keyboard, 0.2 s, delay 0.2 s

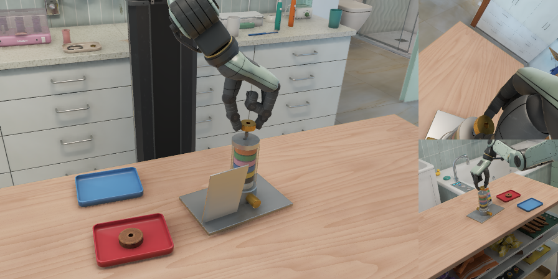R 93 391 789, -1 100 0, 97 0 24, 13, tips 20 34 148, 21 79 150, 8 54 76, -14 51 68. Camera 1438, 1 48 88, 100 -3 0

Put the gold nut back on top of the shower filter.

> a2 f3 s1 x13
